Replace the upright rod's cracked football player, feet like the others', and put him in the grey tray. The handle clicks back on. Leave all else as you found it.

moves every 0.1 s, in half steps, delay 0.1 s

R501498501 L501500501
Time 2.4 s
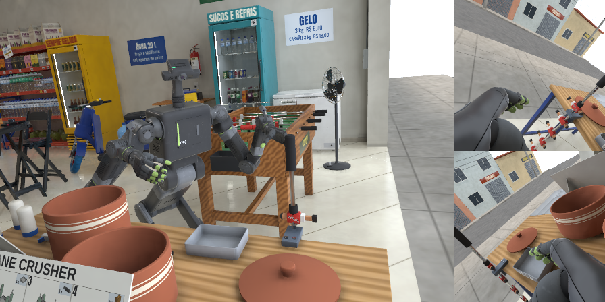C515 R438587536591540504505500400096t515488623i521606624m504606625r487607622l472604602e346623591 L544596614464543417408499539096t515512623i521394624m504394625r487393622l472396602e518641703

R501494501 L501494501
R501482501e493480501 L501482501e504480507
R499466501e490460504 L501466501e501462513
R499452501e490448504 L500454503499500499500e498450515
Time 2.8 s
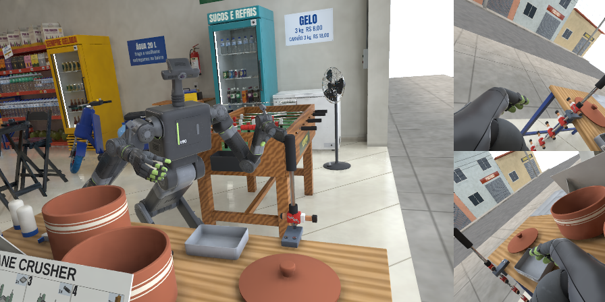C515 R437583536592540504505500400096t515488623i521606624m504606625r487607622l472604602e345619591 L545592614464543417408499539096t515512623i521394624m504394625r487393622l472396602e519636704

R500446503499500499500e490444498 L500448503e504446510
R501444501e489442494 L501444501e508446506
R503454500e492448497 L501452499e504450504
R503458500e494450500 L501458499e498454507
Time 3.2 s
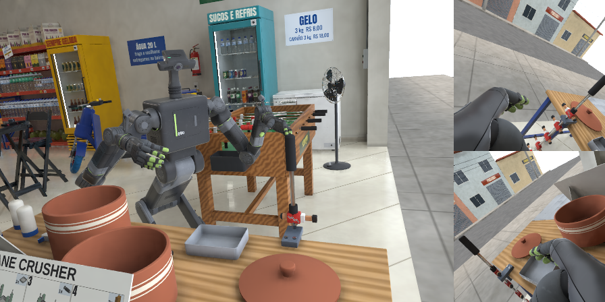C515 R437572537592539504505499400096t515488623i521606624m504606625r487607622l472604602e343607591 L544581614464543417408500539096t515512623i521394624m504394625r487393622l472396602e520625705

R503460500e496452501 L503462500e495454507
R501460499e496454501 L501462501e495456507
R501460499e496454501 L503460500e497456505
R503458500501500501500e494452500 L503460500e498454507
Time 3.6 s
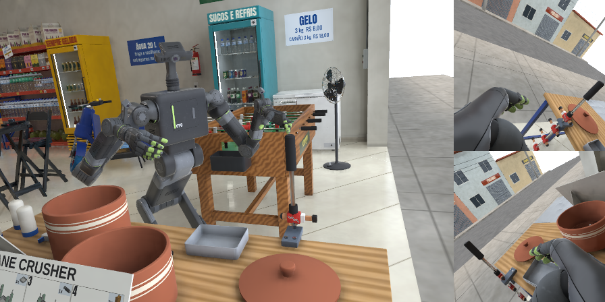C515 R437563536592539504505500400096t515488623i521606624m504606625r487607622l472604602e342597591 L544573614464543417408500539096t515512623i521394624m504394625r487393622l472396602e519616707

R503460500e494452500 L503462500e497454508
R503460500e494452503 L501462499501500501500e498454507
R503464500e493452504 L501464499e497454508
R503470500e492458509 L503472500e492460512
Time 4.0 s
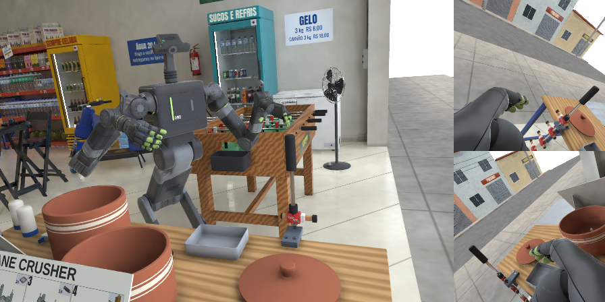C515 R438555536592540505505500400096t515488623i521606624m504606625r487607622l472604602e341587591 L544564614464543417408499540096t515512623i521394624m504394625r487393622l472396602e519606708

Re494474508 L503486500e494476511
hold
L501500501
hold
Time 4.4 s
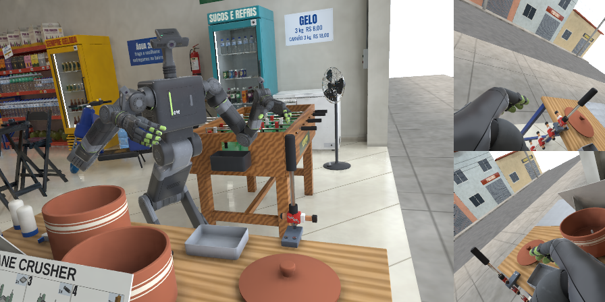C515 R438554536592540505505500400096t515488623i521606624m504606625r487607622l472604602e340584592 L544563614464543417408499539096t515512623i521394624m504394625r487393622l472396602e518603710

hold
hold
R501496501
R505494503503498497500
R512492508507498493500
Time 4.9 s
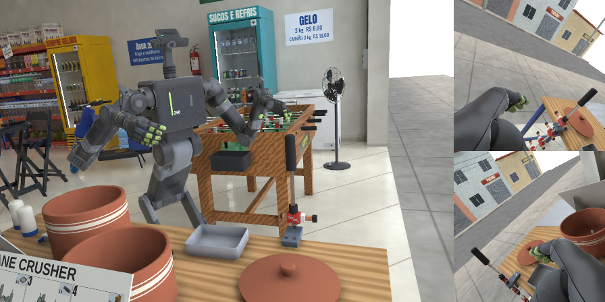C515 R438553537592539505505501400096t515488623i521606624m504606625r487607622l472604602e340584592 L544563614464543417408499539096t515512623i521394624m504394625r487393622l472396602e518603710

R521490511515496487500e505498493
R529488517521492481500e506498492
R534482520527490476500e509500489
R538478525533490474500e509502486
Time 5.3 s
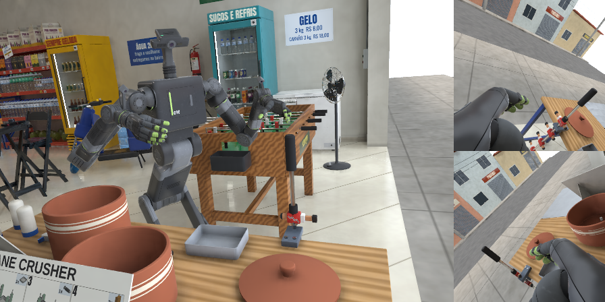C515 R443551540596526515511514402096t515488623i521606624m504606625r487607622l472604602e341584590 L544563614464543417408499539096t515512623i521394624m504394625r487393622l472396602e518603710

R542474529539488468500e512500484
R543470534547486466500e514500485
R545466535556484464500e517500483
R546462537563482463500e518498478
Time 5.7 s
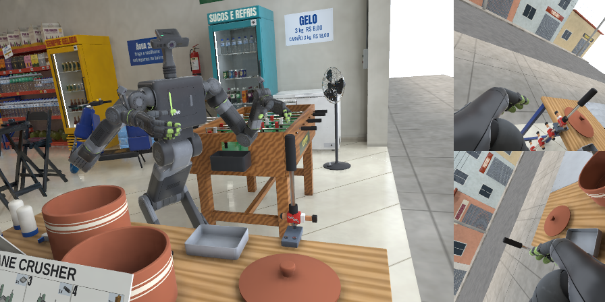C515 R452543548596494527527542413096t515488623i521606624m504606625r487607622l472604602e345584587 L544563614464543417408499539096t515512623i521394624m504394625r487393622l472396602e518603710

R545460538569478463500e520498477
R542456535577476463500e521496476
R542456532585474467500e521494476
R539458529592472471500e523492474
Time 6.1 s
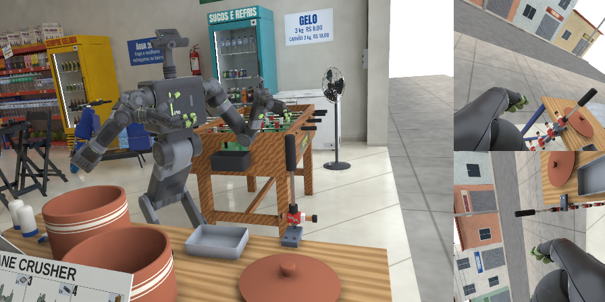C515 R461533555584453528554570453096t515488623i521606624m504606625r487607622l472604602e349583581 L544563614464543417408499539096t515512623i521394624m504394625r487393622l472396602e518603710

R537458526598470474500e523490474
R537462521603468478500e524490473
R537466518610466482500e526488472
R539472514614464487500e526486472
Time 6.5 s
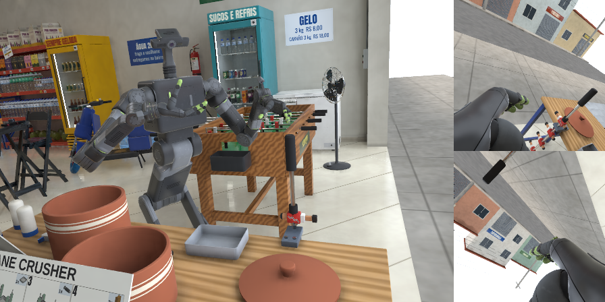C515 R468524558570429499569568524096t515488623i521606624m504606625r487607622l472604602e354580576 L545563614464543417408499539096t515512623i521394624m504394625r487393622l472396602e518603710

R538480509615462494500e526484472
R541486507618460500500e526482472
R542494505620460503500e524482473
R542500502620460505500e523480474
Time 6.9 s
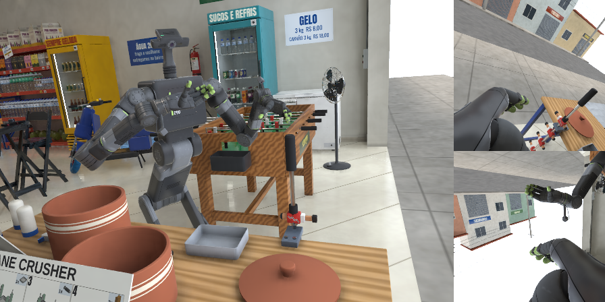C515 R477522558575446462554517582096t515488623i521606624m504606625r487607622l472604602e360577570 L545563614464543417408499539096t515512623i521394624m504394625r487393622l472396602e518603710

R542508505620460508500
R542512505621460513500
R541518504621462515500
R540522502619466517500
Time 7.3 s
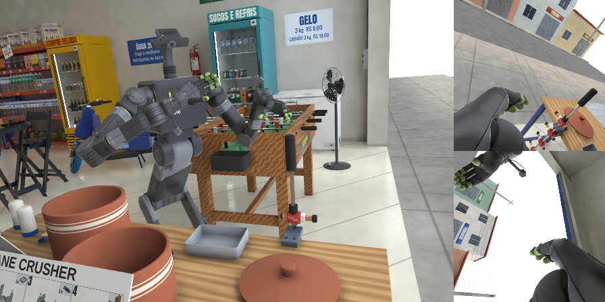C515 R485526559589486456534453581096t515488623i521606624m504606625r487607622l472604602e363573566 L545563614464543417408499539096t515512623i521394624m504394625r487393622l472396602e518603710

R537524502617470517500
R535526503615474518500
R533530500611478519500
R529532496605482519500
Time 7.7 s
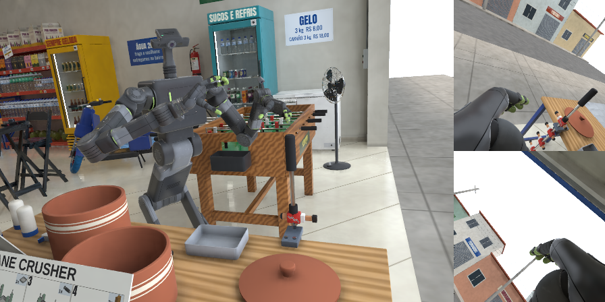C515 R494534560594530487532407517096t515488623i521606624m504606625r487607622l472604602e368566560 L545563614464543417408499539096t515512623i521394624m504394625r487393622l472396602e518603710

R526532496602488519500e509472484
R522532494597492518500e508468485
R517532492590496516500e505472488
R513534491584500516500e508478491
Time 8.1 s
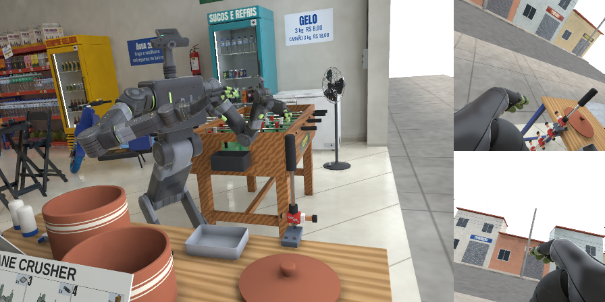C515 R499542559589540520545422455096t515488623i521606624m504606625r487607622l472604602e370561557 L545563614464543417408499539096t515512623i521394624m504394625r487393622l472396602e518603710

R512534489580502517500e505478490
R509532489573504515500e505476490
R506530489563508514500e503478492
R503528489555508513500e503482495
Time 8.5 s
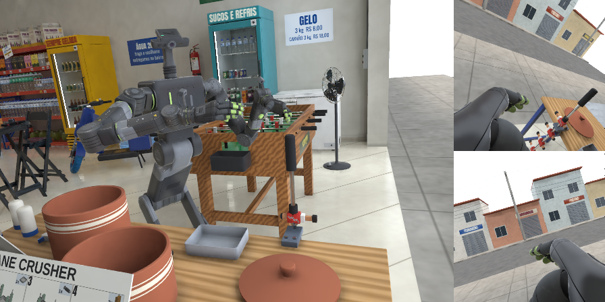C515 R501549558586534538549462422096t515488623i521606624m504606625r487607622l472604602e371556556 L545563614464543417408499539096t515512623i521394624m504394625r487393622l472396602e518603710

R503524489548508511500e503484495
R502522490541508509500e502486496
R499520493532508509500e502486496
R499512496525506507500
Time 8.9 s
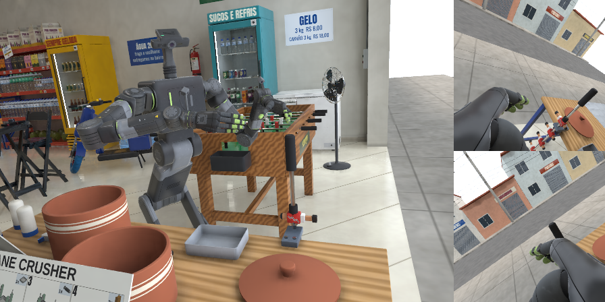C515 R502554555586527542546492412096t515488623i521606624m504606625r487607622l472604602e371553555 L545563614464543417408499539096t515512623i521394624m504394625r487393622l472396602e518603710

R499508499517504504500
R500504500508502503500
hold
R500498500500500500500
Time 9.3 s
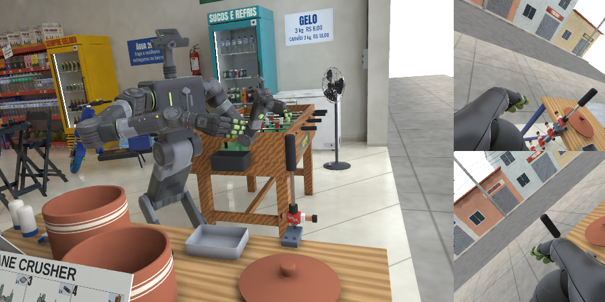C515 R502556555586526543544500410096t515488623i521606624m504606625r487607622l472604602e372553555 L545563614464543417408499539096t515512623i521394624m504394625r487393622l472396602e518603710

hold
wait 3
R498496504
hold
R500496503
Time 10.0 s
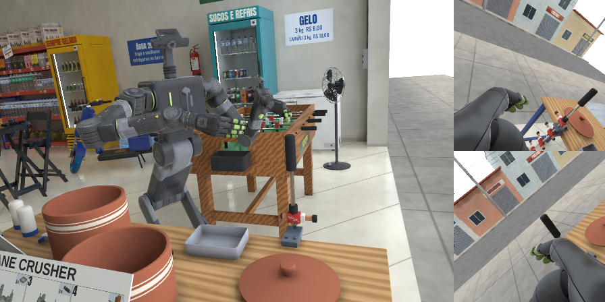C515 R502555555586526543545500410096t515488623i521606624m504606625r487607622l472604602e372553555 L545563614464543417408499539096t515512623i521394624m504394625r487393622l472396602e518603710

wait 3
B501500498
B502501492
B504503483
B506505474
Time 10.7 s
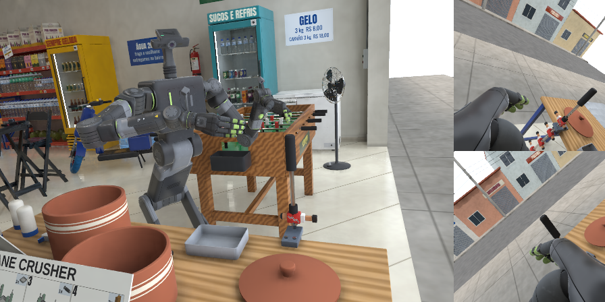C515 R500555554587526542543500410096t515488623i521606624m504606625r487607622l472604602e370553556 L544563612463543418409499541096t515512623i521394624m504394625r487393622l472396602e520603707

B508506466
B509506459
B511507451
B513509444
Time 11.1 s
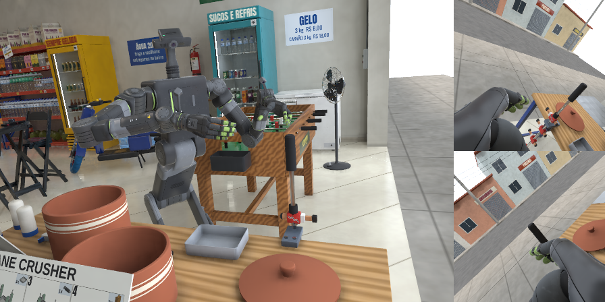C515 R492555546591526532533500406096t515488623i521606624m504606625r487607622l472604602e361553563 L542563599454543422414499550096t515512623i521394624m504394625r487393622l472396602e528603695

B515510437
B517510432
B518511428
B518512424
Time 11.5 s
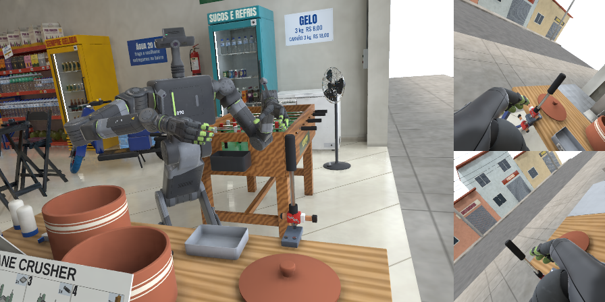C515 R476555536595526516517500401096t515488623i521606624m504606625r487607622l472604602e352553572 L534563580442543431423499564096t515512623i521394624m504394625r487393622l472396602e536603679

B519512420
B520512418
B520512417
B520513417
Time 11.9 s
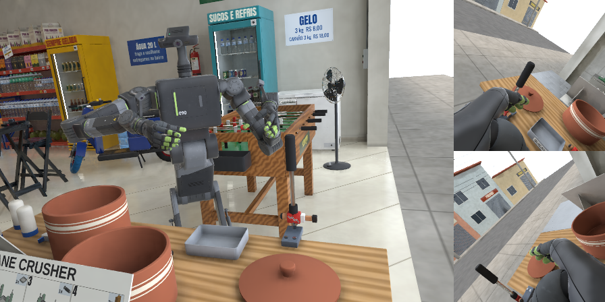C515 R449555525596526491490500400096t515488623i521606624m504606625r487607622l472604602e337553596 L517563552426543449443499582096t515512623i521394624m504394625r487393622l472396602e545603643

B520513418
B519512419
R500498503 B519511420
B518511425
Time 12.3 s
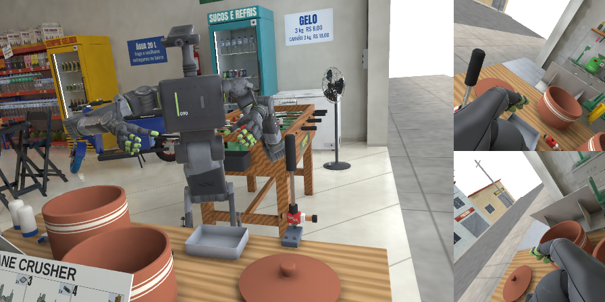C515 R422555521591526467466500406096t515488623i521606624m504606625r487607622l472604602e331553618 L494563531415543469465499594096t515512623i521394624m504394625r487393622l472396602e544603613

B517511429
B516511432
B515510438
B513508445
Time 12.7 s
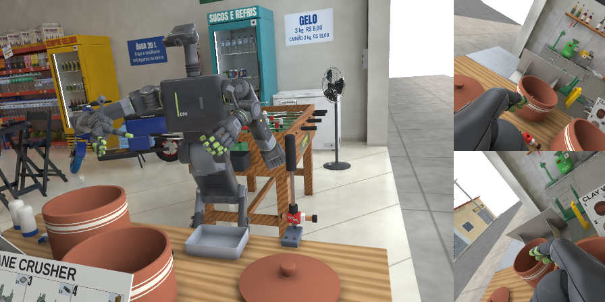C515 R398555524582526449447500415096t515488623i521606624m504606625r487607622l472604602e330553637 L471563518411543487485499599096t515512623i521394624m504394625r487393622l472396602e538603589

B511507452
B510506459
B508505467
B505504475
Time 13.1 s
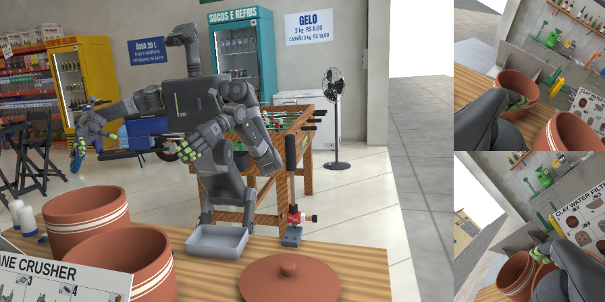C515 R384555528574526438436500423096t515488623i521606624m504606625r487607622l472604602e331553648 L455563512410543500499499600096t515512623i521394624m504394625r487393622l472396602e531603574

B503503483
B502502492
hold
hold
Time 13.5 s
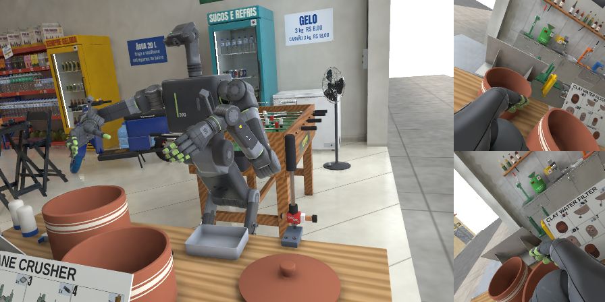C515 R379555530571526435433500426096t515488623i521606624m504606625r487607622l472604602e332553651 L450563511410543504503499600096t515512623i521394624m504394625r487393622l472396602e530603571

hold
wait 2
Li501500500r500513502l500503502
Li502500500m501500500r501546492l502524507
Li502500500m502500500r502561468l506556494
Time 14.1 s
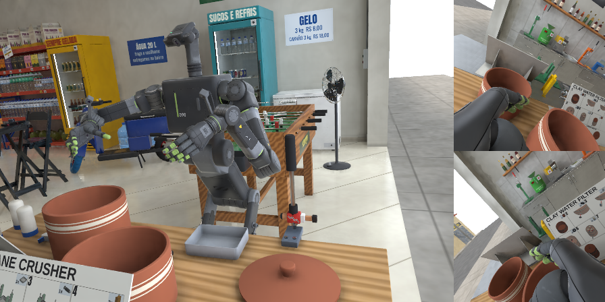C515 R379555530571526435433500426096t515488623i521606624m504606625r487607622l472604602e332553651 L450563511410543504503499600096t515512623i521394624m504394625r487396622l472396603e530603571

Lr502549450l507561465
Lr502521458l504537454
Ll501509465
Ll500500488
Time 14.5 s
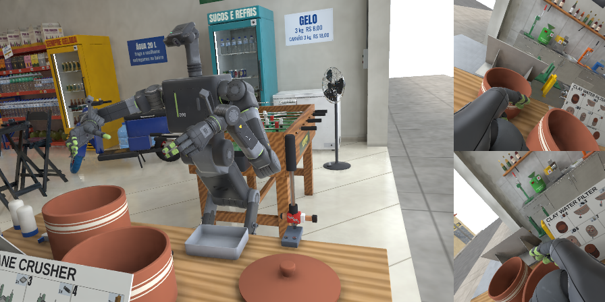C515 R379555530571526435433500426096t515488623i521606624m504606625r487607622l472604602e332553651 L450563511410543504503499600096t515512623i523394624m506394625r490460573l478462568e530603571

Lr500500495l501499495
hold
Ri501500500r500487501l500497502 Lr500499497
Ri502500500m501500500r500460494l502476507
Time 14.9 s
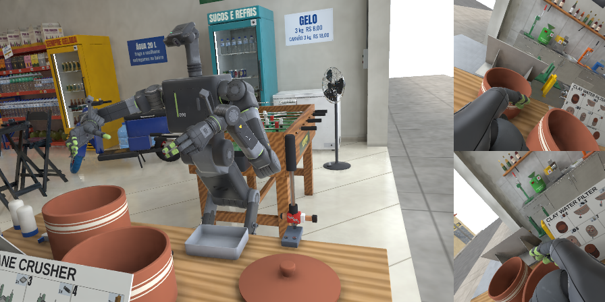C515 R379555530571526435433500426096t515488623i521606624m504606625r487606622l472604602e332553651 L450563511410543504503499600096t515512623i523394624m506394625r490460567l479461560e530603571

Ri502500500m502500500r502439468l506444494
Rm502500500r503450451l507439465
Rr502476453l504463454
Rr501496474l501491465
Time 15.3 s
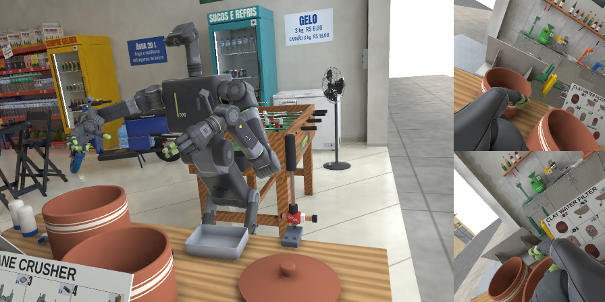C515 R379555530571526435433500426096t515488623i523606624m506606625r490541582l478540584e332553651 L450563511410543504503499600096t515512623i523394624m506394625r490460567l479461560e530603571

Rr500500491l500500488
Rl501500498 Lt500499500i501501500m500501500
Rl501500498 L500510492499504496500
Rl501500498 L501528480498508491500i500503501
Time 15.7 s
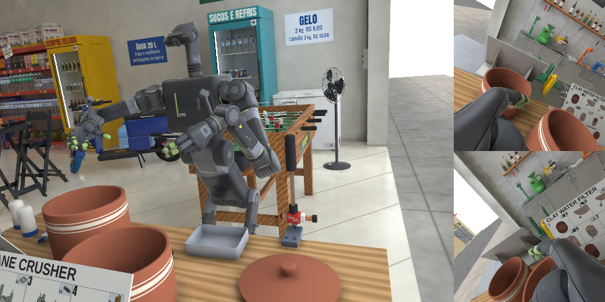C515 R379555530571526435433500426096t515488623i523606624m506606625r490540567l478538562e332553651 L450563511410543504503499600096t515512623i523395624m506394625r490460567l479461560e530603571

L501550465495514486500t500496501i500503501
Rl500501499 L500568452494518481500t500495501i500504501m500501500
Rl500501499 L499576442493520480500t500494501i500505500m500505500
L498578440493520477500t500495501i500504500m500506500
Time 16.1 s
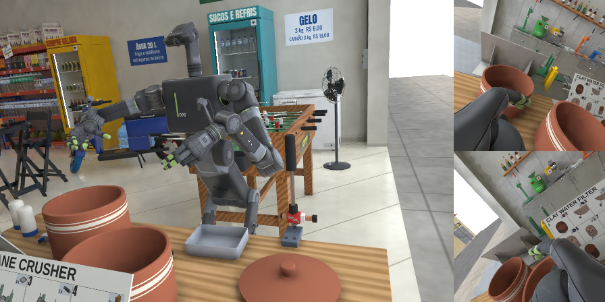C515 R379555530571526435433500426096t515488623i523606624m506606625r490540567l479539560e332553651 L450575503417554512515501599094t515507624i524400626m506395625r490460567l479461560e534600568

L499580442493522477500t500495500i500504500
L499580442493522477500t500495500i500504500m500505500
L499580442493520477500t500496500i500505500m500505500
L498580443493520477500t500496500i500505500m500505500
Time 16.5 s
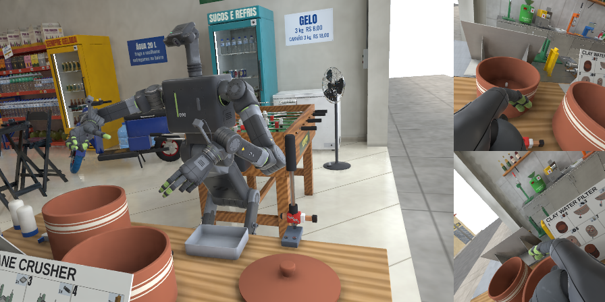C515 R380555530571526435433500426096t515488623i523606624m506606625r490540567l479539560e332553651 L450593491430568522531502595081t515501624i524405625m506402625r490460567l479461560e532595560

L497576446491520478500t500495500i500505500m500505500
L496574447491520478500i500505500m501505500
L497560457494516481500t500496500m501505500
L499542469495512486500t500499500i500501500m500501500
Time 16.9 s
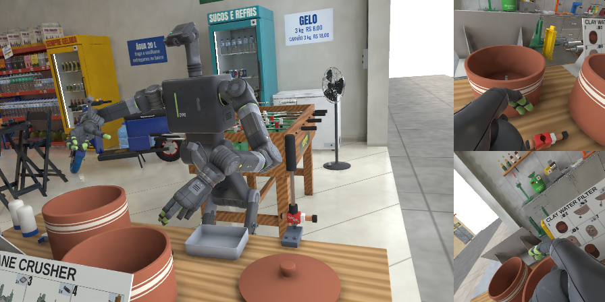C515 R379555530571526435433500426096t515488623i523606624m506606625r490540567l479539560e332553651 L449610479445579527545501589070t515496624i524412625m506409625r490460567l479461560e525589553

L499522484t500493500i500503500m500503500r500500498l500500499
L500508497497502497500t500499500i500501500r500500499l500500499
Lt500495500i500503500m500503500r500500499
Lt500502500i500499500m500501500l500500501
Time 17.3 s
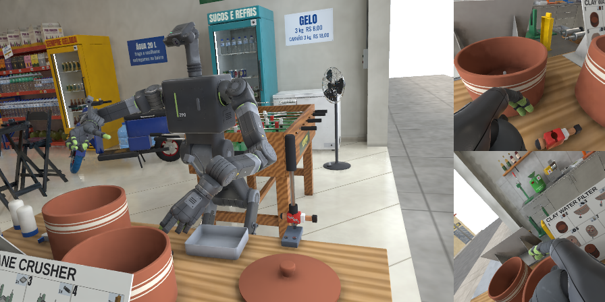C515 R379555530571526435433500426096t515488623i523606624m506606625r490540567l479539560e332553651 L449615476450582528549500587063t515491624i524414625m506412625r490460566l479461559e523588551

hold
Lr500500501
hold
L501496501
hold
L501496501
hold
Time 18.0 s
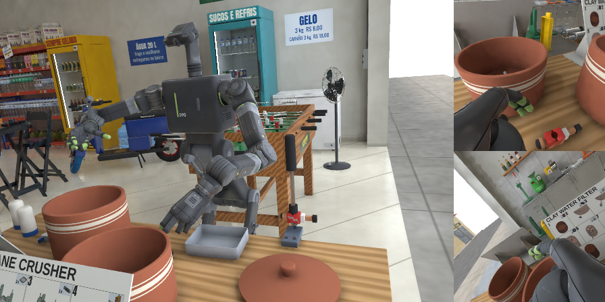C515 R380555530571526435433500426096t515488623i523606624m506606625r490540567l479539560e332553651 L449615476450582528549500587065t515493624i524413625m506413625r490460566l479461560e523588551

hold
L490516506m500501500
L478536512t500499500i500502500m500502500
L465556518t500496500r500500499l500500499
L461562519500498500500t500498500m500502500
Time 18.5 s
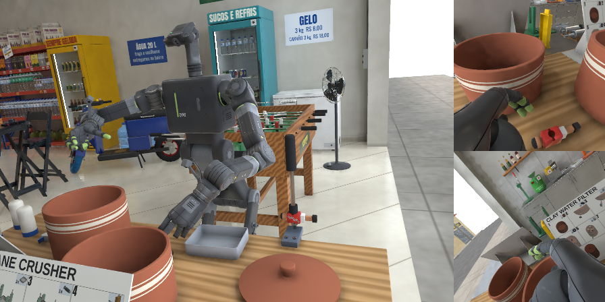C515 R380555530571526435433500426096t515488623i523606624m506606625r490540567l479539560e332553651 L445622478450582528549500587063t515492624i524414625m506414625r490460566l479461560e520590553

L461562519t500496500i500504500m500505500
L469550517t500497500i500502500m500502500
L478538514t500489499i500506500m500505499r500500498l501500499
L485526510t500497500i500504500m500504500r500500501l501500501
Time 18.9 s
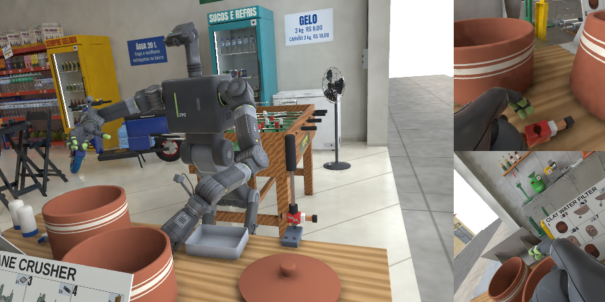C515 R379555530571526435433500426096t515488623i523606624m506606625r490540567l479539560e332553651 L438633481450582528548499588054t515487624i524418625m506418625r490460565l479461559e515594555

L490512506t500496500i500505500m500505500r500500501
L497504503t500497500i500505500m500504500l500500501
Li500505500m500505500
Lt500496500i500505500m500505500
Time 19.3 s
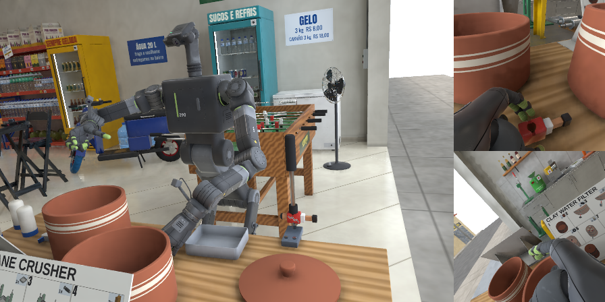C515 R379555530571526435433500426096t515488623i523606624m506606625r490540567l479539560e332553651 L437636482450582528548500588042t515482624i524425625m506424625r490460566l479461560e514594556

Lt500497500i500505500m500504500
Lt500497500i500505500m500505500
Lt500496500i500505500m500504500
Li500505500m500504500
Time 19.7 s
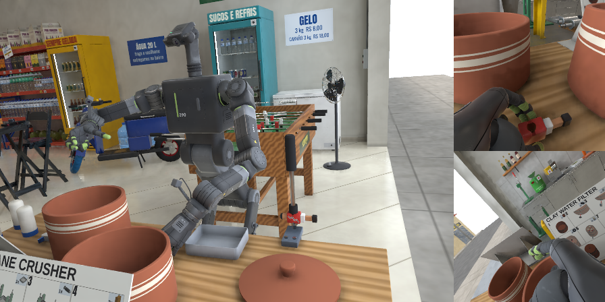C515 R379555530571526435433500426096t515488623i523606624m506606625r490540567l479539560e332553651 L437635482450582528548500588032t515478624i524431625m506430625r490460566l479461560e514594556

Lt500496500i500505500m500504500
Lt500496500i500505500m500504500
Lt500496500i500506500m500504500
Lt500496500i500506500m500504500
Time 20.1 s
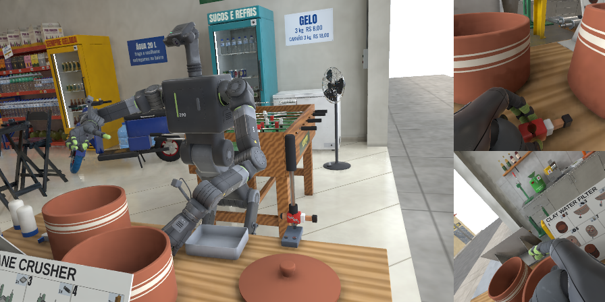C515 R379555530571526435433500426096t515488623i523606624m506606625r490540567l479539560e332553651 L437635482450582528548500588023t515474624i524436626m506435625r490460566l479461560e514594556

Lt500501500i500500499m500504500
Lm500505500
Lt500491498i499506498m500502499r500500499l500500499
Lt501481495i499511498m500505497r500500497l500500497
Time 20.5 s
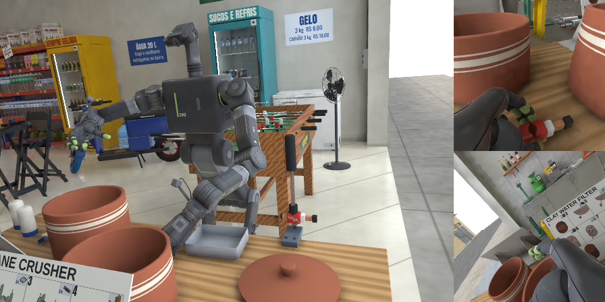C515 R379555530571526435433500426096t515488623i523606624m506606625r490540567l479539560e332553651 L437635482450582528548500588022t515475625i524438625m506438625r490460566l479461560e514594556

L501494501t502474492i498514497m499508496l501500497
L501476501i498513496m499509496r500500497
L501452501m499510496r500500497l501499497
L501424504499496501500i498513495
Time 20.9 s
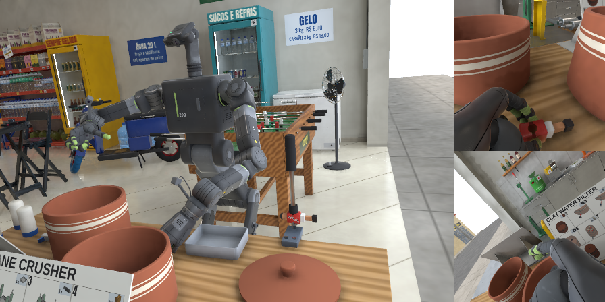C515 R379555530571526435433500426096t515488623i523606624m506606625r490540567l479539560e332553651 L437631482450582528548500588019t514473624i524439626m506437625r490460562l479461556e515594555

L502410509500490500500r500500497l500500498
L502424517500478500500t504476492r500500497l500500498
L500444521500468500500
L499468525500466500500r500499498l500499498
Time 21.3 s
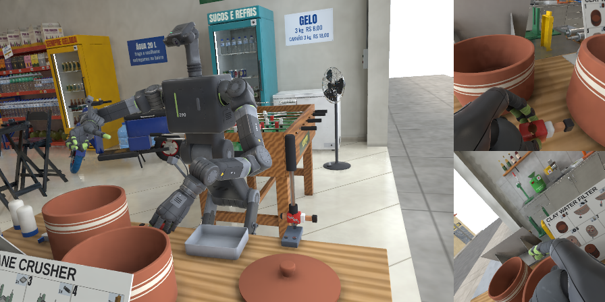C515 R380555530572526435433500426096t515488623i523606624m506606625r490540567l479539560e332553651 L437616484446582520535500594019t514473624i524439626m506437625r490460559l479460553e520595557

L499478525500464500500
L500490527500464500500
L499494525500464500500t504477493i497514495r499499499l500499499
L499496525500464500500
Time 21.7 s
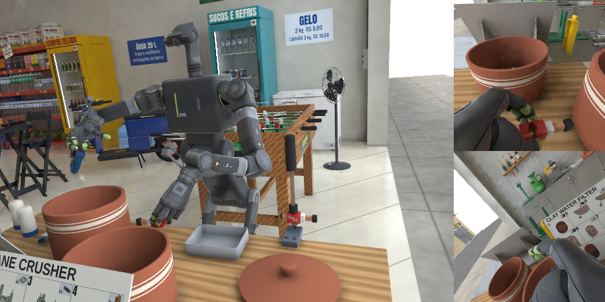C515 R379555530571526435433500426096t515488623i523606624m506606625r490540567l479539560e332553651 L436613489443582505509500600019t514473624i524439626m506437625r490459557l478459552e518601564

L499498525500464500500
L500498527500464500500m500509496r500499499
L499498525500464500500
L499500525500464500500e473516527
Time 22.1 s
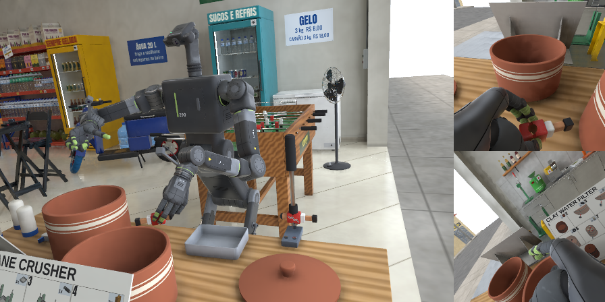C515 R379555530571526435433500426096t515488623i523606624m506606625r490540567l479539560e332553651 L436613493444582490482500598019t515473624i524439626m506438625r490458556l478458551e512606572

L497498527500464500500e482508516
L500500527500464500500e485504508
L499498525500464500500e484500503
L500500524500464500500e482498498
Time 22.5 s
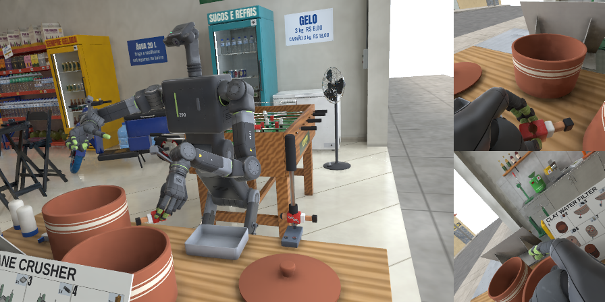C515 R379555530571526435433500426096t515488623i523606624m506606625r490540567l479539560e332553651 L436613498448582475457500590019t515473624i524439626m506438625r490458556l478458551e508607575

L497496524500464500500e479496495
L497498524500464500500e475494493
L497498524500464500500e471494491
L499502523500464500500e463496501
